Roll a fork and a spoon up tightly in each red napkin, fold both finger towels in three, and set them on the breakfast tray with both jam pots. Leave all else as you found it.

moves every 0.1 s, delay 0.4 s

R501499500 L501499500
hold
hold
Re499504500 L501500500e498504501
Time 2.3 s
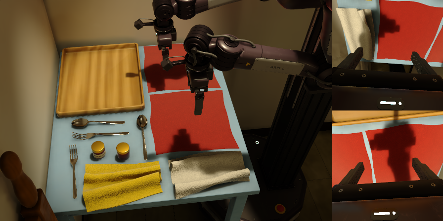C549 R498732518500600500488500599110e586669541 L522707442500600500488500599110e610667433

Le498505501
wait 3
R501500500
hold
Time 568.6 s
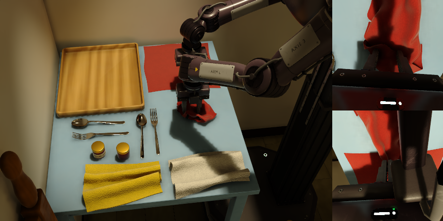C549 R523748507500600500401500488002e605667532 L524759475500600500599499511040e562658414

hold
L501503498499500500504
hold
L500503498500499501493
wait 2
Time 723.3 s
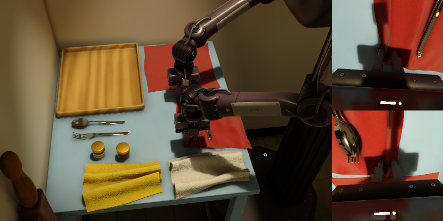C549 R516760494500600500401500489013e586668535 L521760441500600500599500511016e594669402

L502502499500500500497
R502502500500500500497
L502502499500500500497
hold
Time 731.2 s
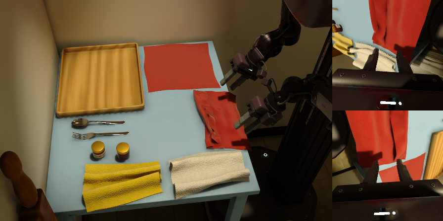C549 R556744492443582493419443490040e608653563 L562744441439579493579561509040e607662377

R495514498 L495513499
R498512499 L498512500
R499510500 L500510500
R500507500 L500507500
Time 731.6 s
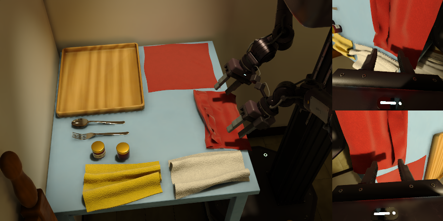C549 R550749490443582493419443490045e605656559 L556748440438578493578562509046e605662377

R501505500 L500505500
hold
hold
L500502500500500499500
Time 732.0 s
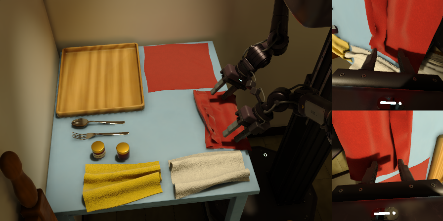C549 R548754489443582493419443490045e604658557 L554754440438578493578562509046e604663379

hold
hold
L502502500
R502502500 L503502500
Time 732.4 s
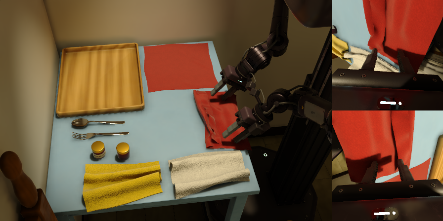C549 R548755489443582493419442491045e604658556 L554755440438578493578562509045e604663379

R503502500 L505502500
R505502501 L507502501
R506502501 L508501500
R506502501 L508501500
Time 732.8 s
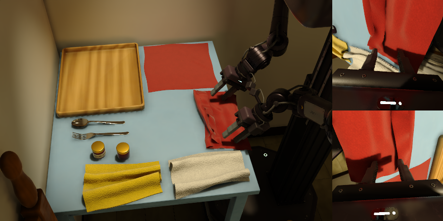C549 R548755489443582493419443491045e604658556 L554755440439579492578562509045e604663379

L506501500
R504502501 L505501500
hold
hold
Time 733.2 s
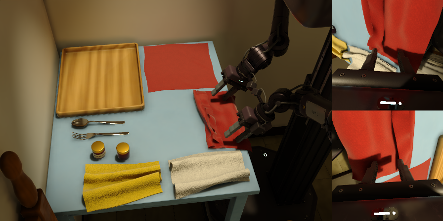C549 R549755489443582493419442491045e605658556 L556755440439579493578562509046e605663380

hold
R504496501 L504496500
R506491501500500500503 L506491500e498498496
R509491501 L508491500
R514495501500500501504 L512495501500500501503
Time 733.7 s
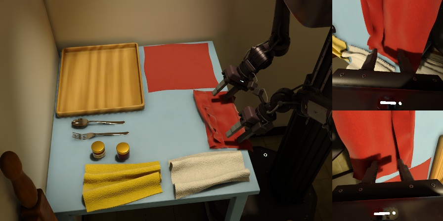C549 R550755489443582493419442491045e605658556 L557755440439579493578562509046e606663380

R521498501500500502500 L520498502500500502500
R524498501500500503500 L522499502500500503500
R517499501 L515499501e498502504
L506500501e484502502
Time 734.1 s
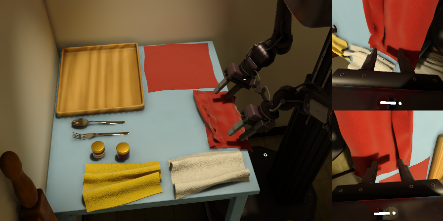C549 R552753490443582493419442491048e606657558 L559752440439579493578561509046e605663379

Le479502502
Le480501502
R502500500500500501500 L502500500e486501503
R513499501500500502500 L512499501500500501500e501502505
